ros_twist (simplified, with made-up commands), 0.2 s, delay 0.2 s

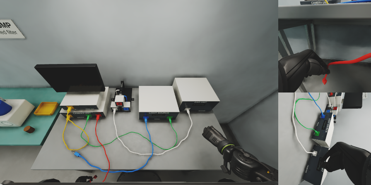R 334 -371 1022, 58 -50 -64, 64 76 -1, 0, tips 12 34 103, 15 43 105, 5 37 57, -8 35 50, -18 34 46. L 145 316 693, 28 -58 -77, -90 -43 0, 0, tips 12 -34 106, 14 -47 106, 5 -38 52, -8 -36 47, -18 -35 43. Base. Head 0 50. Camera 128 0 1589, 65 0 -76, 0 -100 0

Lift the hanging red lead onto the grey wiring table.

right_twist: {linear: {x: -0.002, y: -0.001, z: 0.000}, angular: {x: 0.00, y: 0.00, z: 0.00}}
right_gripper: {position: 0.000}
right_thumb: {thumb_x: 0.000, thumb_y: 0.000, thumb_z: 0.000}
right_index: {index_x: 0.000, index_y: 0.000, index_z: 0.000}
right_middle: {middle_x: 0.000, middle_y: 0.000, middle_z: 0.000}
right_ring: {ring_x: 0.000, ring_y: 0.000, ring_z: 0.000}
right_little: {little_x: 0.000, little_y: 0.000, little_z: 0.000}
left_twist: {linear: {x: -0.048, y: 0.016, z: 0.197}, angular: {x: -0.08, y: -0.02, z: -0.06}}
left_gripper: {position: 0.000}
left_thumb: {thumb_x: 0.000, thumb_y: 0.000, thumb_z: 0.000}
left_index: {index_x: 0.000, index_y: 0.000, index_z: 0.000}
left_middle: {middle_x: 0.000, middle_y: 0.000, middle_z: 0.000}
left_ring: {ring_x: 0.000, ring_y: 0.000, ring_z: 0.000}
left_little: {little_x: 0.000, little_y: 0.000, little_z: 0.000}
cmd_vel: {linear: {x: 0.000, y: 0.000}, angular: {z: 0.00}}
head: {pan: 0.00, tilt: 0.00}
